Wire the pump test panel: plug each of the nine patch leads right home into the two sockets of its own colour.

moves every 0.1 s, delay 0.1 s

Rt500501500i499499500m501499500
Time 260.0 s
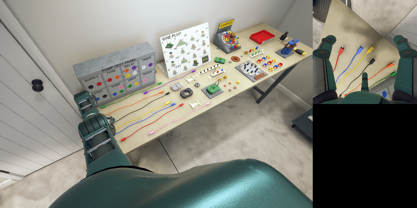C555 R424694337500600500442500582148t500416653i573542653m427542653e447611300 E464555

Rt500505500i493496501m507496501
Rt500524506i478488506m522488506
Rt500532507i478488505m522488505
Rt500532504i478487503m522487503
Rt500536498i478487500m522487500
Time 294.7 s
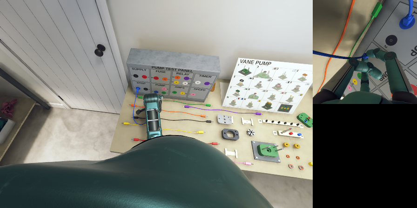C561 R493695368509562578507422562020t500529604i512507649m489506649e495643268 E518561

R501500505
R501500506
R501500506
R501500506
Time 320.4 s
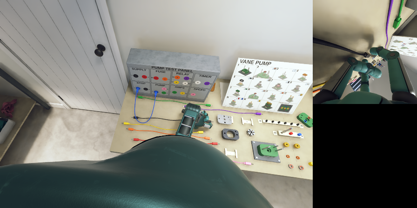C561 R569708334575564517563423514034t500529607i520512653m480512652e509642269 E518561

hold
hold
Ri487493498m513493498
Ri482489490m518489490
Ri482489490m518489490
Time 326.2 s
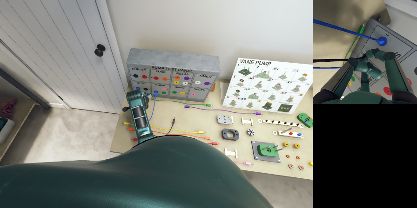C561 R477690369512563577510422562020t500529605i510506648m488507650e489642272 E518561

hold
hold
hold
hold
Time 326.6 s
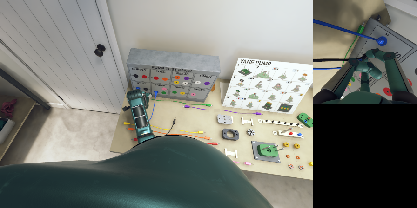C561 R477690370512563577510422562020t500529605i510506648m488507650e489642272 E518561

hold
hold
hold
hold
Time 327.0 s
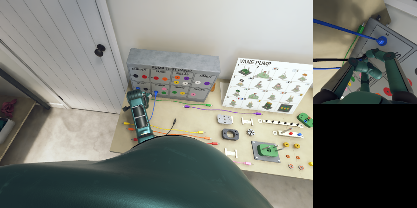C561 R477690369512563577510422562020t500529605i510506648m488507650e489642272 E518561

hold
hold
hold
hold
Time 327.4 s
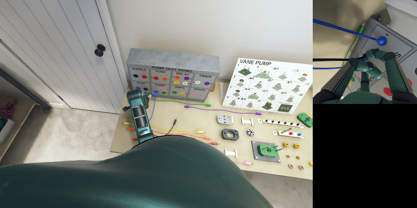C561 R477690369512563577510422562020t500529605i510506648m488507650e489642272 E518561

hold
hold
hold
hold
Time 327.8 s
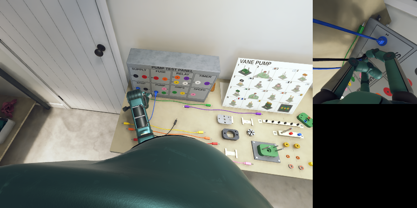C561 R477690369512563577510422562020t500529605i510506648m488507650e489642272 E518561

hold
R500500500501500500500
R500500502502501500500
R500500504502501499500
R500500505502501499500
R500501506
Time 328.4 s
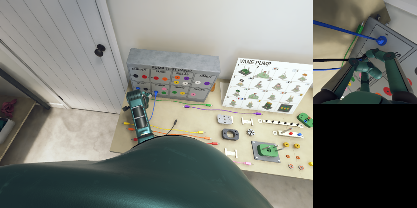C561 R477690370513561578510421560020t500529605i510506648m488507650e489642272 E518561

R500500506
R501499506
R501500506
R501500506
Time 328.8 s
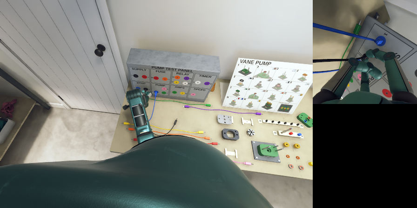C561 R477690373514560579510420559020t500529605i510506648m488507650e489641274 E518561

R501500507
R502500508
R502500509
R502499509
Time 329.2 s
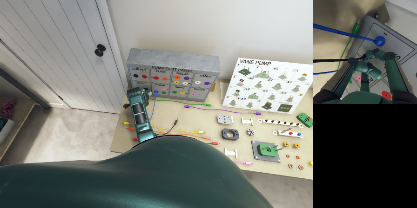C561 R478690375514560579510420559020t500529605i510506648m488507650e489640277 E518561

R502499511
R502499512
R502500514
R502500514
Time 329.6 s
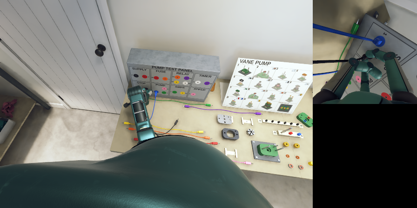C560 R478690377514560579510420560020t500529605i510506648m488507649e489639279 E518561

R502499514
R501500502500500500500t500500501
Rt500500502
hold
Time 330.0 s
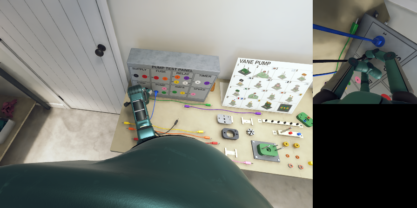C560 R478690378514561578510420560020t500529605i510506648m487507649e489639280 E518561

R501500503
hold
hold
R501499500501501501500
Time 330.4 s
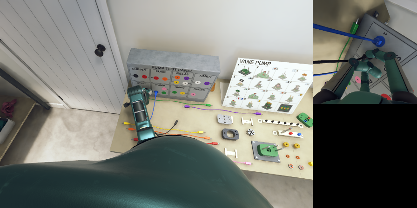C561 R478690377514561578510421560020t500529607i510506648m487507649e489639279 E518561

R500499497
hold
hold
hold
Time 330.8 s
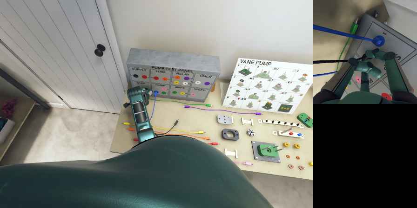C561 R478690375514560579511420559021t500529607i510506648m487507649e489640276 E518561

hold
Ri509505499m491505499
hold
Ri509505498m491505498
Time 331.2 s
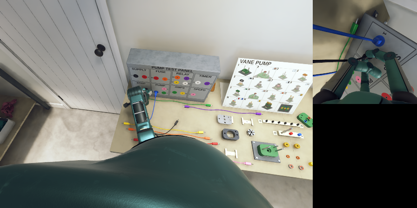C561 R478690376514560579511420559022t500529607i511506648m486508649e489640277 E518561

Rt500500498i511506500m491505500
R500500499i505503504m497502503
Ri500500504m501499503
Ri497498503m503498503
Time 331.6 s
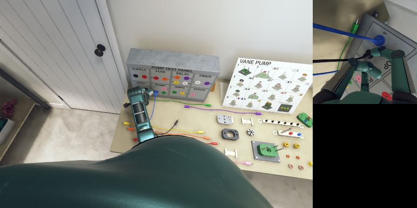C561 R478690375514560579511420559039t500529605i523513647m476514649e489640277 E518561

Ri498499503m503498502
Rt500500501
Rt500500502
hold
